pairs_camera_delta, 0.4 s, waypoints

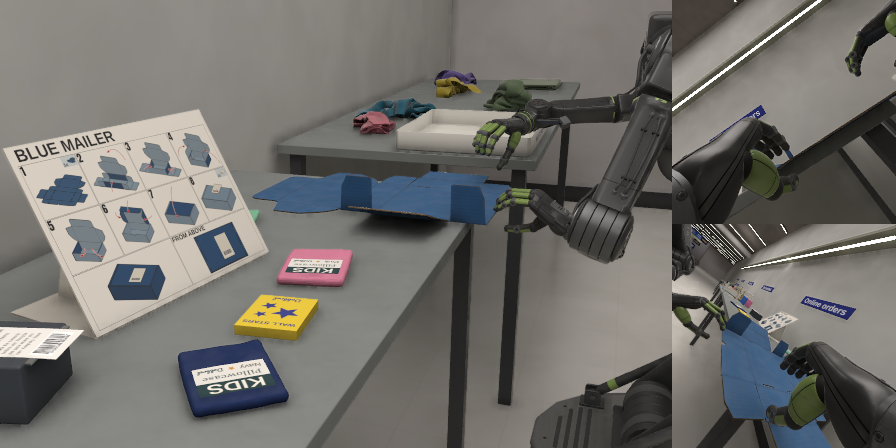R 397 -166 1842, -45 88 -16, -59 -43 -68, 57, tips 15 11 124, 21 83 126, 4 83 125, -12 83 122, -28 86 109. L 371 -17 1599, -79 26 55, 36 93 8, 36, tips 15 -21 124, 21 -73 125, 4 -72 125, -12 -73 122, -28 -75 109. Base. Camera 466, -1 -95 -30

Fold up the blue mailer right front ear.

R: position x=+0 y=+0 z=+0 grip=-1 thumb thumb_x=+0 thumb_y=+0 thumb_z=+0 index index_x=+0 index_y=+0 index_z=+0 middle middle_x=+0 middle_y=+0 middle_z=+0 ring ring_x=+0 ring_y=+0 ring_z=+0 little little_x=+0 little_y=+1 little_z=+0 | L: position x=-33 y=-6 z=+21 rotation rx=+1.7 ry=-2.0 rz=+3.2 grip=+1 thumb thumb_x=+0 thumb_y=+1 thumb_z=+0 index index_x=+0 index_y=+0 index_z=-1 middle middle_x=+0 middle_y=+0 middle_z=+0 ring ring_x=+0 ring_y=+0 ring_z=+0 little little_x=+0 little_y=+0 little_z=+0 | base forward=+0 left=+0 turn_left=+0.0
